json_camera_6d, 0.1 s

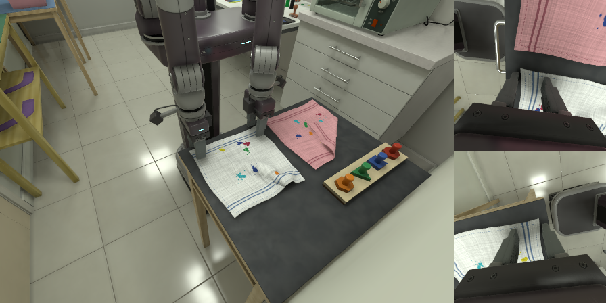R -88 -9 618, 0 69 73, -47 -64 61, 44. L 93 -80 692, 0 68 74, 46 65 -60, 44. Base. Camera 1256, 2 -67 -74
{"right": {"position": [-0.088, -0.009, 0.618], "rotation": [-0.884, 0.338, -0.323, -0.467, -0.642, 0.608], "gripper": 0.044}, "left": {"position": [0.093, -0.080, 0.692], "rotation": [0.886, -0.338, 0.318, 0.464, 0.653, -0.599], "gripper": 0.044}, "base": [0.000, 0.000, 0.000]}

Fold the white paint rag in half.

{"right": {"position": [-0.089, -0.006, 0.624], "rotation": [-0.884, 0.335, -0.325, -0.467, -0.639, 0.612], "gripper": 0.044}, "left": {"position": [0.093, -0.081, 0.692], "rotation": [0.886, -0.337, 0.318, 0.464, 0.652, -0.600], "gripper": 0.044}, "base": [0.000, 0.000, 0.000]}
